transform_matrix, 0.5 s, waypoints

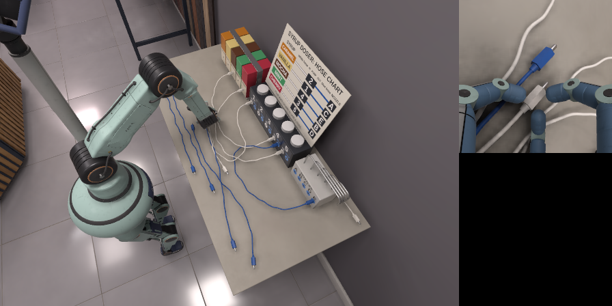R 477 250 14, 20 64 -75, 93 11 34, 26, tips 0 -21 133, 19 11 133, -17 14 132. Base. Camera 246 -564 1086, 20 45 -87, 91 -40 -1
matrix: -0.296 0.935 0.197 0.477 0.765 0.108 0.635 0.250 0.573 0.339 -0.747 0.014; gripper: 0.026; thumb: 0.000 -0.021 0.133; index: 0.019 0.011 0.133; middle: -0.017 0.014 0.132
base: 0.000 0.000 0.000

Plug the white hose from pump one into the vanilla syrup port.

matrix: -0.299 0.935 0.192 0.478 0.758 0.110 0.642 0.251 0.579 0.338 -0.742 0.007; gripper: 0.000; thumb: 0.000 -0.011 0.130; index: 0.007 0.005 0.130; middle: -0.007 0.005 0.129
